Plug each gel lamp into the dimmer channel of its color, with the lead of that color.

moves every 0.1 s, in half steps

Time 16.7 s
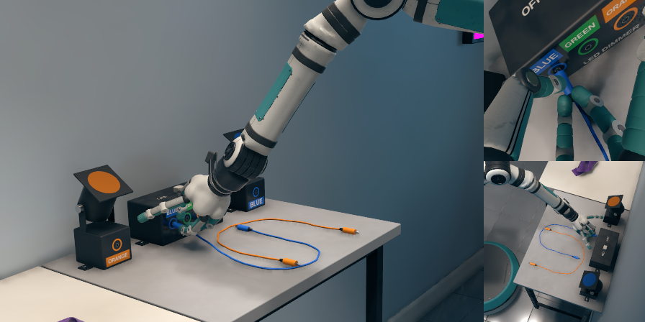C513 R464623633444566550549576456012t500489644i604466637m509512646r490513647l397467637e562503589

R503496500t500490502i509497492m503505500r497504500l490497492
R504494499m504506501r497505501
R506494498r498505501
R506496498m501502500r499502500
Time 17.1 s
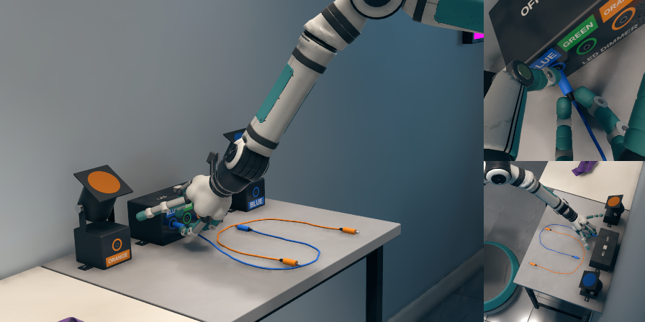C513 R464623633443565551548576457026t500480646i612463630m512517647r487517647l388464630e562502589

R504496499
Rr500499500
hold
hold
R503506500
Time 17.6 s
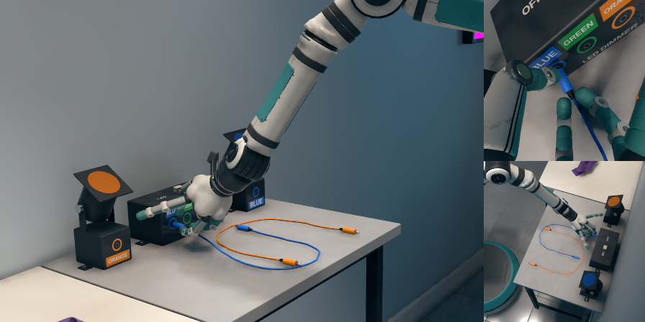C513 R464623633443565551548576457026t500479646i613463629m512517646r487517647l387464629e562502589

R503514497t500501500m500499500r502498500
R503512497t500504500m498496500r503496500
R504504499r504496499
R504500499t500504500m497496500r504495499
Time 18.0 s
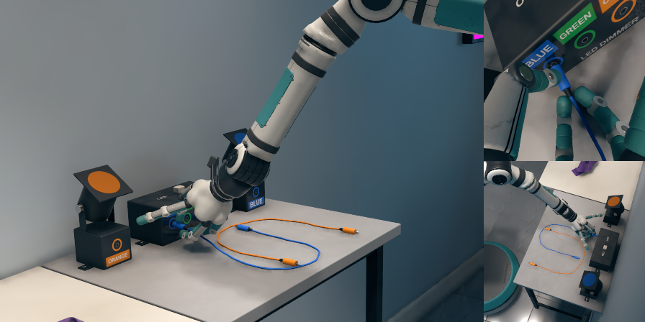C513 R464625632443565551548576457020t500482646i613463629m511515647r489514647l387464629e561504589

R506502498t500504500m497496500r503496500
Rt500504500m497496500
R506500500t500501500m499499500r500499500
Rt500505497i498501502m497496497r503496497l502500502
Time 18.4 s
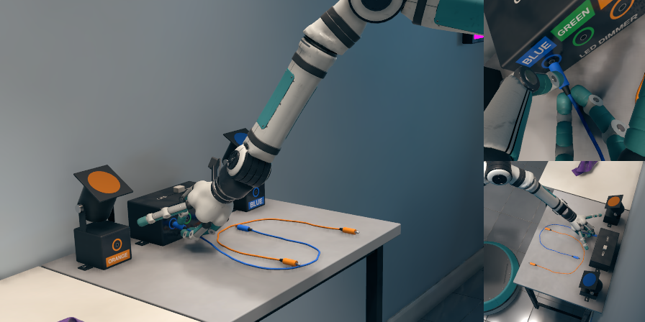C513 R465626632443565551548576457013t500485647i613463629m509512647r492511647l387464629e561504588

Rt500507497i497501503m496495497r504495497l504501503
R503500500i496502504l505501504
Rt500507497i495502504m496495497l506502505
Rt500506497i494502505m497496497
